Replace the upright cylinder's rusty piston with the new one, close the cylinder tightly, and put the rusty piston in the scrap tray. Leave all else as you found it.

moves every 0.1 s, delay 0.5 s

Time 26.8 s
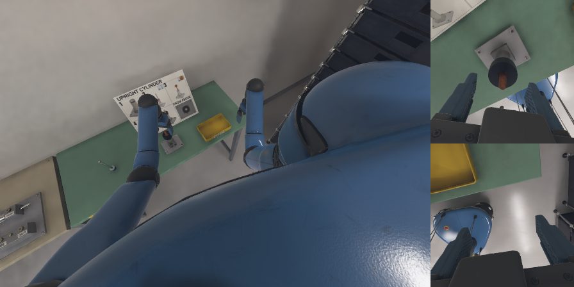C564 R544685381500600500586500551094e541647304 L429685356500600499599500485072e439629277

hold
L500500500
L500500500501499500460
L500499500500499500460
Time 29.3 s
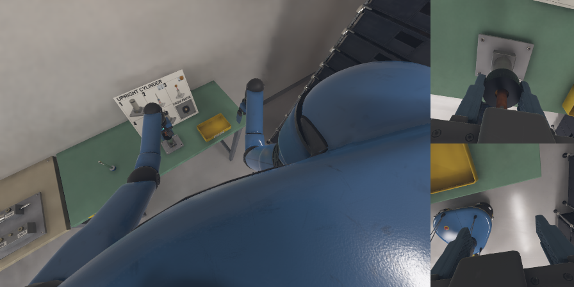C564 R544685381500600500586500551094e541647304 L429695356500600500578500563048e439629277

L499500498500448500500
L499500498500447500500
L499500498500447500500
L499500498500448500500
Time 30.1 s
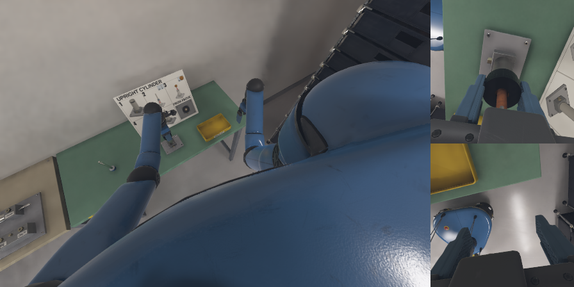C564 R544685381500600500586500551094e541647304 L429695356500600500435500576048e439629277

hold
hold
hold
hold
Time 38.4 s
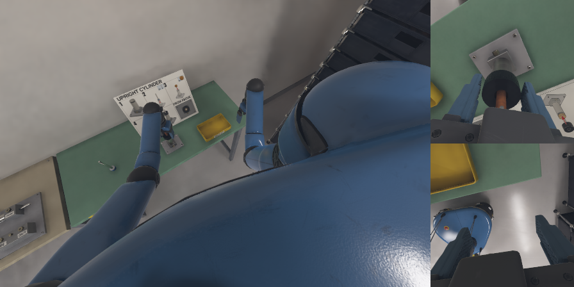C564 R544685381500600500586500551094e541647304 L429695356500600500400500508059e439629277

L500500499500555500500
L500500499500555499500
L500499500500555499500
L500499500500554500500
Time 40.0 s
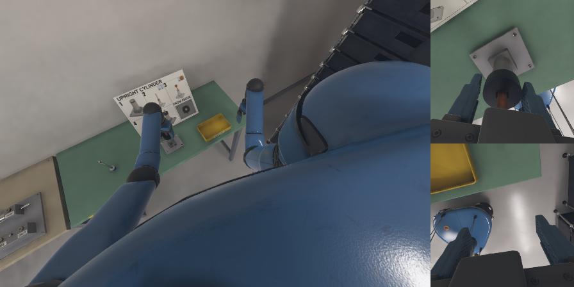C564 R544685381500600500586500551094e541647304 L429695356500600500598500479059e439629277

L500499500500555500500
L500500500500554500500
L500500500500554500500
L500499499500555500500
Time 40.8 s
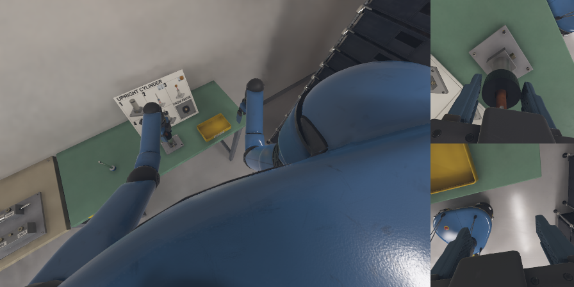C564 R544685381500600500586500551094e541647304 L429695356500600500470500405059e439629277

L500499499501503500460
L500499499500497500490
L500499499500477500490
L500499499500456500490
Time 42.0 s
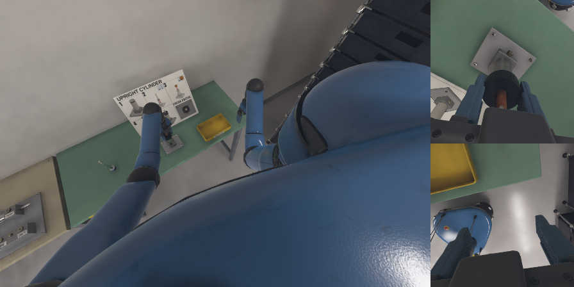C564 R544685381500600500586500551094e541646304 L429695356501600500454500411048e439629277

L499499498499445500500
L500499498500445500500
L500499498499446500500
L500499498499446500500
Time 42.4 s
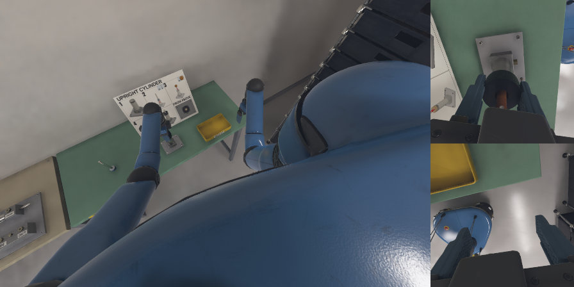C564 R544685381500600500586500551094e541646304 L429695356501600500536500407048e439629277

L500499498500445500500
L500499498500445500500
L500499498499445500500
L500499498500445500500
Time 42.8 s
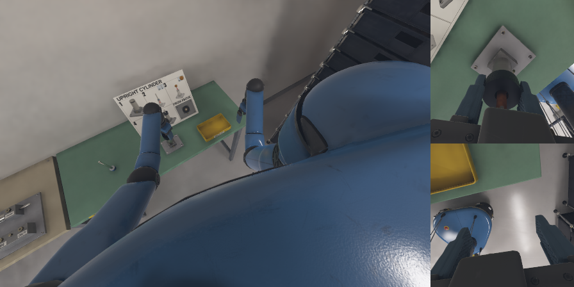C564 R544685381500600500586500551094e541647304 L429695356500600501593500464048e439630276

L500499498500445500500
L500499499500445499500
L500499499500446500500
L500499499500446500500
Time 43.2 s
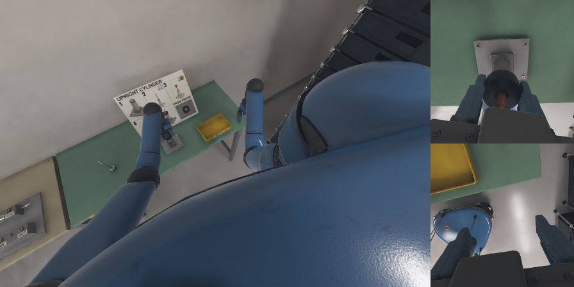C564 R544685381500600500586500551094e541646304 L429695356500600501590500545048e439630276

L500499499500445499500
L500499499500445500500
L500499499500445500500
L500499499500445500500
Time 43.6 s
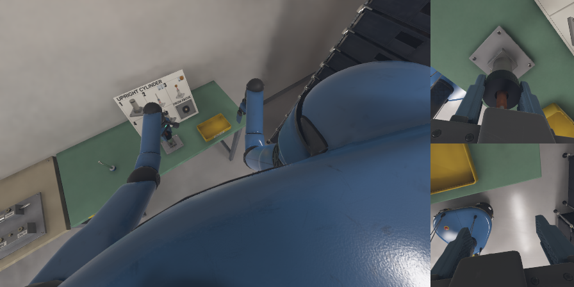C564 R544685381500600500586500551094e541646304 L429695356499600500527500596048e439629277

L500499499500445500500
L500499499500449500514
L500499499500468500511
L500499499500488500500
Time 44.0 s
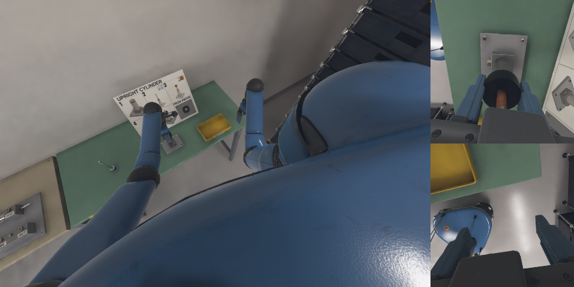C564 R544685381500600500586500551094e541647304 L429695356500600500447500585048e439629277

L500499499500497500500
hold
hold
hold
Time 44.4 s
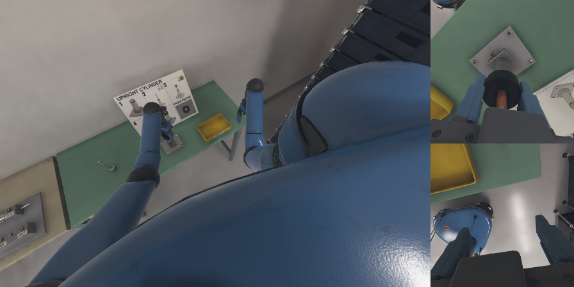C564 R544685381500600500586500551094e541647304 L429695356500600500402500519048e439629277

L500500500
hold
hold
L500500500500523500500
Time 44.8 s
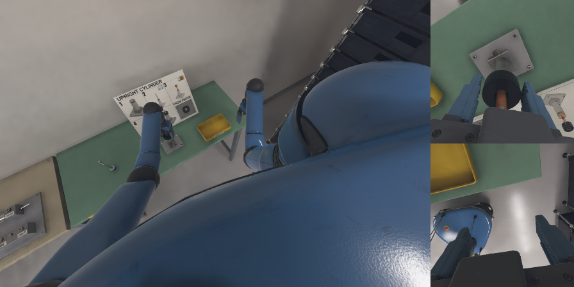C564 R544685381500600500586500551094e541647304 L429695356500600500400500508059e439629277

L500500500500546500500
L500499500500554500500
L500499500500555500500
L500500500500555500500
L500500499500554500500
L500500499500555500500
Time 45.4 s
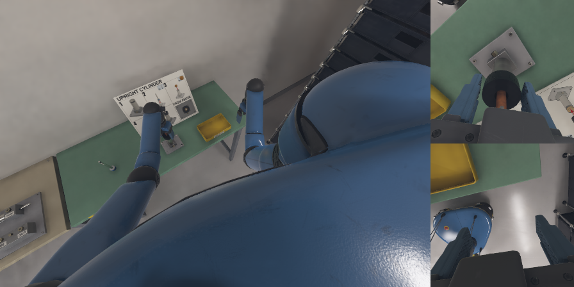C564 R544685381500600500586500551094e541647304 L429695356500600500405500532059e439629277

L500500500500555500500
L500499500500554500500
L500499500500554500500
L500500500500555500500
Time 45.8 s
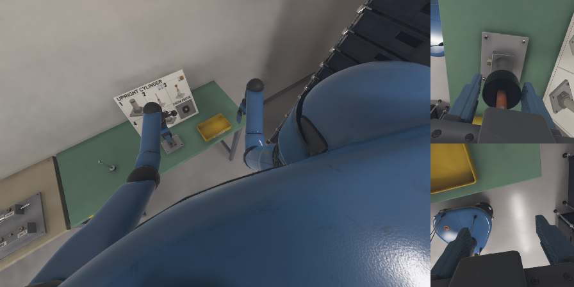C564 R544685381500600500586500551094e541647304 L429695356500600500460500591059e439629277

L500500500500555500500
L500499500500554500500
L500499500500555500500
L500500499499555500500
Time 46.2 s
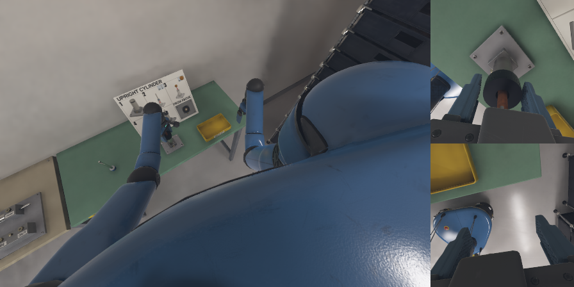C564 R544685381500600500586500551094e541647304 L429695356499600500541500591059e439629277

L500500499499555500500
L500499500500554500500
L500500500500554500500
L500500500500555500500
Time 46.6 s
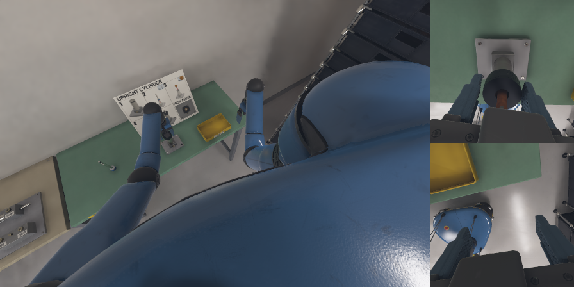C564 R544685381500600500586500551094e541647304 L429695356500600501595500531059e439630277

L500499500500555500500
L500499500500554500500
L500500500500554500500
L500500499500555500500
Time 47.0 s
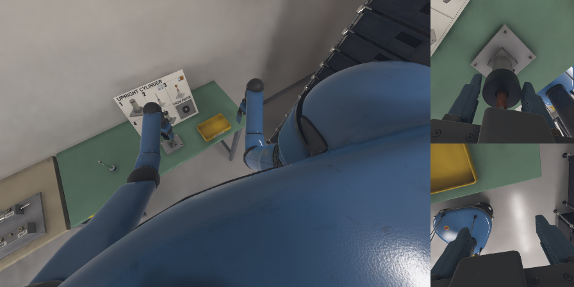C564 R544685381500600500586500551094e541647304 L429695356500600500587500450059e439629277

L500500499500555500500
L500500500500554500500
L500500500500554500500
L500499500500555500500
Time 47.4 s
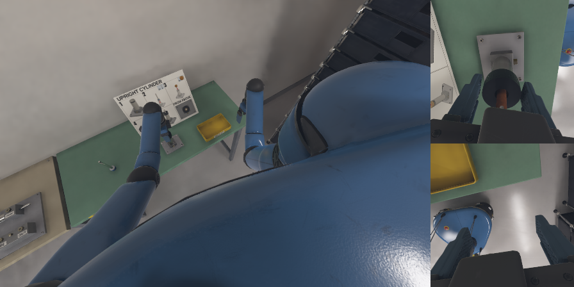C564 R544685381500600500586500551094e541647304 L429695356500600500522500402059e439629277

L501500499500551500460
L500500500500532499460
L500500500500512499460
L500499500500502500460
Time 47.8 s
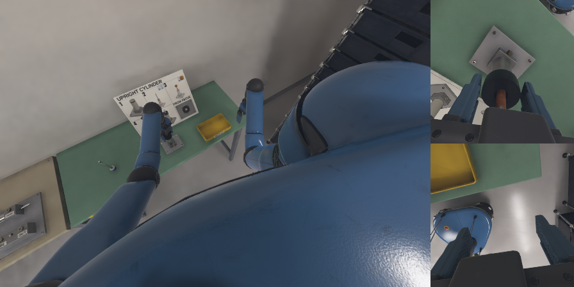C564 R544685381500600500586500551094e541647304 L429695356500600500442500419059e439629277

L500499500500497500490
L500499500500478500490
L499499500500459501490
L499499500500450500500
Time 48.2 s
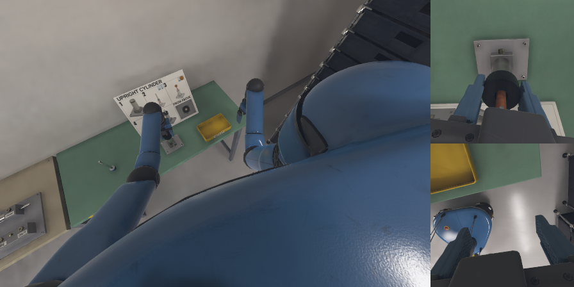C564 R544685381500600500586500551094e541647304 L429695356500600500406500466049e439629277

L499499499500448500500
L499499499500448501500
L499499499500449501500
L499499499500449500500
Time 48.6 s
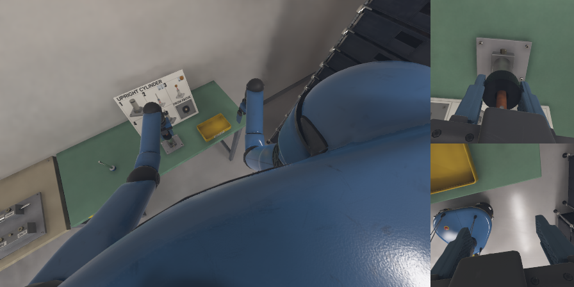C564 R544685381500600500586500551094e541647304 L429695356500600500416500446049e439629277

L499499499500449500500
L499499499499448500500
L499499499499448500500
L499499498500449500500
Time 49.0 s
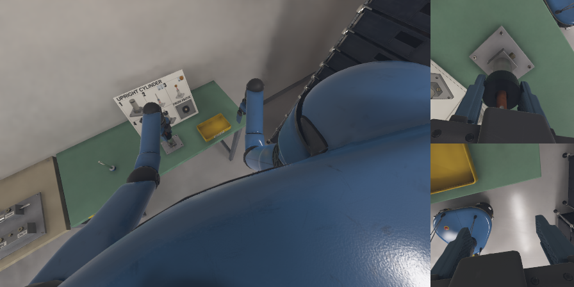C564 R544685381500600500586500551094e541646304 L429695356500600500478500402049e439629277

L499499498499449500500
L499499498499448500500
L499499498500448500500
L499499498499448500500
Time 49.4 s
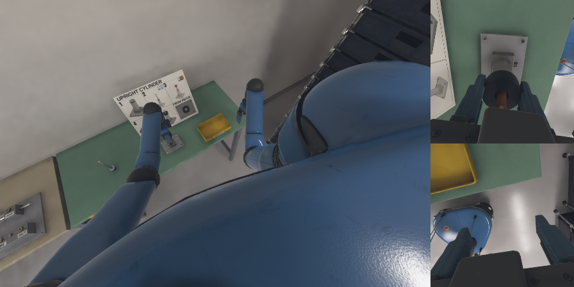C564 R544685381500600500586500551094e541646304 L429695356500600501554500416049e439629277

L500499498499449500500
L500498498500449500500
L500498498500448500500
L500497498500448500500
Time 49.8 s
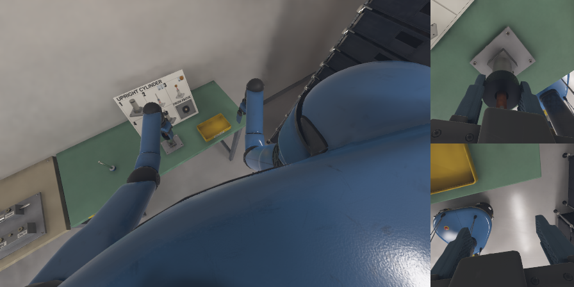C564 R544685381500600500586500551094e541646304 L429695356500600501598500478049e439630276

L500497498500449500500
L500496498500449500500
L500496498500448500500
L500495498500448500500
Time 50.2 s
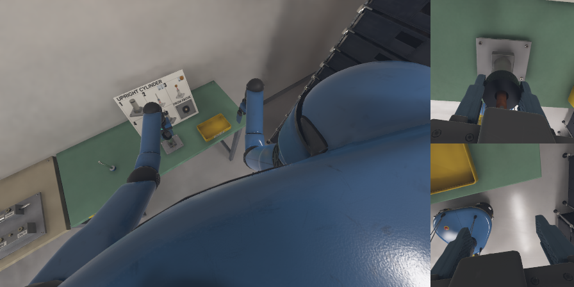C564 R544685381500600500586500551094e541646304 L429695356500600500584500554049e439629277

L501497499500452500500
L501499500500471500500
hold
L500500500500499500500
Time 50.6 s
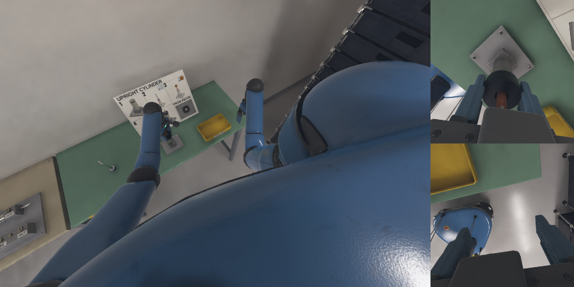C564 R544685381500600500586500551094e541646304 L429694356500600500521500598049e439629276

hold
L500497499
L500485499500505500500
L500472500500511500500
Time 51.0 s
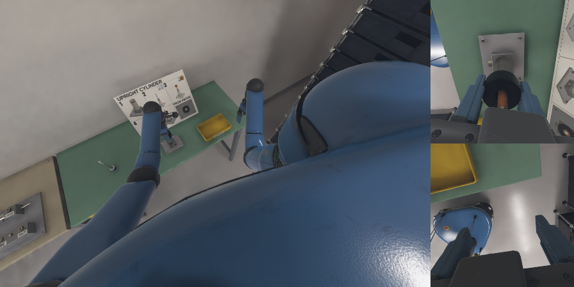C564 R544684382500600500586500551094e541647305 L429693356500600500467500594049e439629277

L500467500500513500500
L499468499500513500500
L493474497500512500500
L485483493499511500500
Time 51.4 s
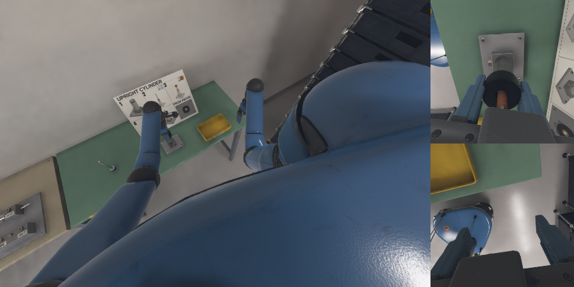C564 R544685381500600500586500551094e541647304 L429692356500600500467500595049e439629277

L473492488499513500500
L462498483500516500500
L458503481500518500500
L460508481500518500500
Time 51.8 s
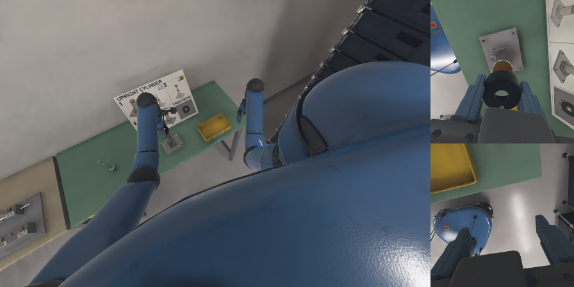C564 R544685381500600500586500551094e541647304 L429678356500600501486499599049e439630277

L464517484500518500500
L470527487500518500500
L478536490500518500500
L485541493500518501500
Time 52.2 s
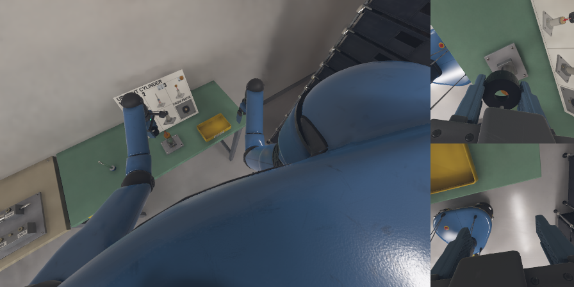C564 R544685381500600500586500551094e541647304 L415676350500600500508500600049e434631274

L491545496500519501500
L495546497500519500500
L498545499501518500500
L499543500501517501500
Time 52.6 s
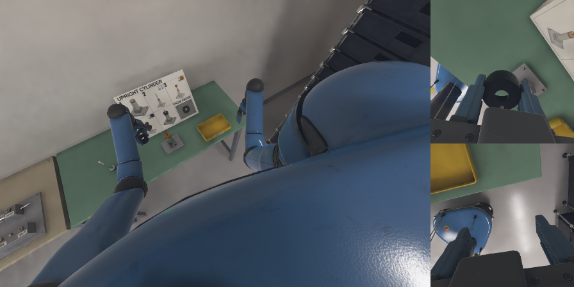C564 R544684382500600500586500551094e541647305 L401685343501600500535500594049e428634269

L500536500501514501500
L501528501501510500500
L501520501500506500500
L500512500500502500519
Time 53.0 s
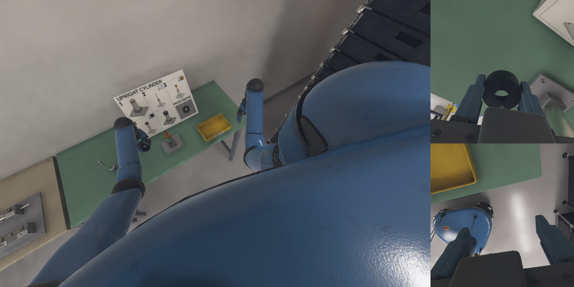C564 R544685381500600500586500551094e541647304 L397705341500600499560500580049e426634268

L500505500
hold
L501500500
hold
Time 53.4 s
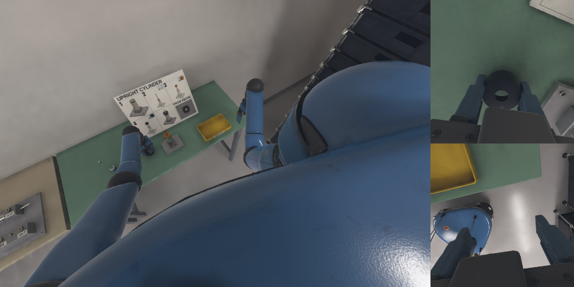C564 R544685381500600500586500551094e541647304 L397721341500600500574500567049e424629273

hold
hold
hold
L500487500500501500500
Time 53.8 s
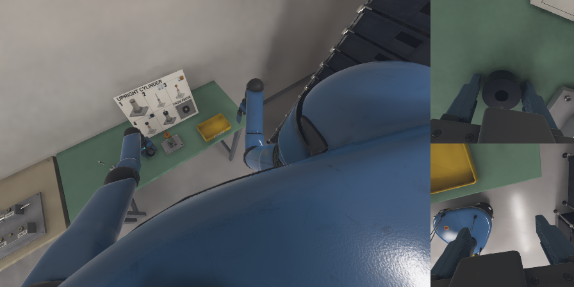C564 R544685381500600500586500551094e541647304 L397723341500600500575500566067e423626276

L500473500500503500500
L500461499500504500500
L500453499500505500500
L502451499500505500500
L504451501499505500490
L508451504499505500500
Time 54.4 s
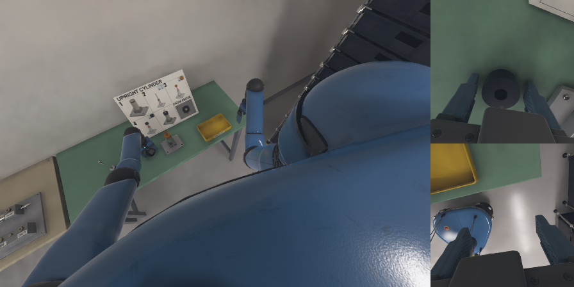C564 R544685381500600500586500551094e541646304 L397721342500600500575500566068e424628274

L513453506499505500500
L519462507499505499500
L524472510500505499500
L529482512500504500500
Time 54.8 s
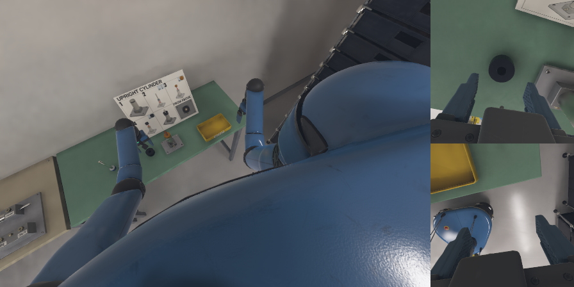C564 R544684382500600500586500551094e541647305 L397701342500600501580500560068e427634268

L534490515499504500500
L539496517500504500500
L540500518500504500500
L534504515500504500500
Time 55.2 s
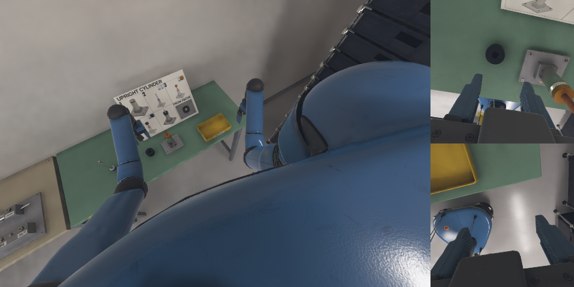C564 R544685381500600500586500551094e541647304 L403682344500600500584500554058e429634269

L526508511
L515515506500501499500
L506521502
L501526500
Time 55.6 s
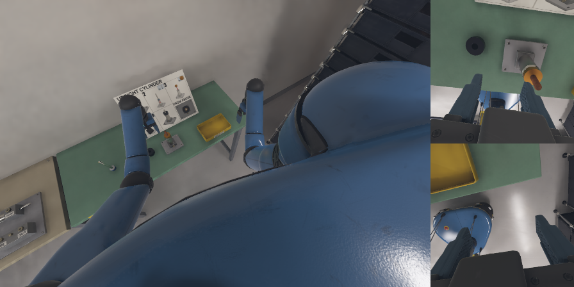C564 R544684382500600500586500551094e541647304 L417677351500600500587500549058e434632274

L500527500
L500521500
L500514500
L500507499
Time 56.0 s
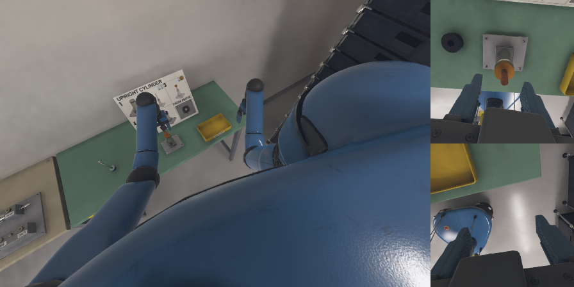C564 R544685381500600500586500551094e540647304 L428681356500600500589500545058e439629277

hold
hold
L500499500500500500460
L500499500500500500460
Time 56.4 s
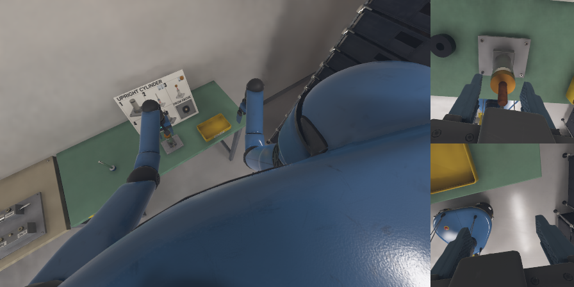C564 R544684381500600500586500551094e541647304 L429692356500600500589500545058e439629277

L500500500500500500460
hold
L500500500500500500460
L500499500500500501464
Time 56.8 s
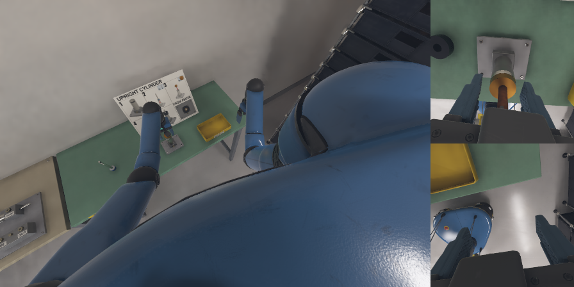C564 R544685381500600500586500551094e541647304 L429694356500600500589500545058e439629277

hold
hold
hold
hold
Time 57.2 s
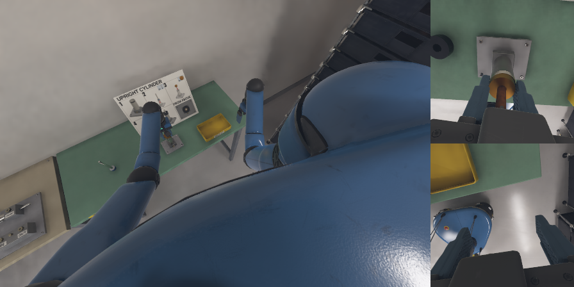C564 R544685381500600500586500551094e541647304 L429694356500600500589500545036e439629277

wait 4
L500498499
hold
hold
hold
L500486500
